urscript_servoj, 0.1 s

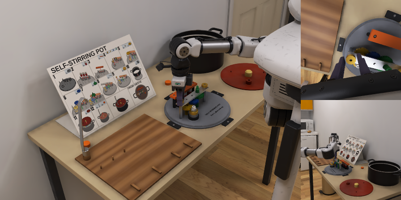R joints 51 94 -75 122 102 -100 -145, 631 67 101, 0 0 -100, 61 -80 0, 33. Torso joints 539. Base. Camera -193 831 835, 67 -50 -54, -63 -78 -6
servoj([0.8979, 1.6418, -1.3150, 2.1305, 1.7726, -1.7474, -2.5332])
rq_move(178)
set_torso([0.539])
set_base([0.000, 0.000, 0.0000])

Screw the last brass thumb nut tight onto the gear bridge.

servoj([0.8978, 1.6423, -1.3151, 2.1305, 1.7727, -1.7474, -2.5316])
rq_move(222)
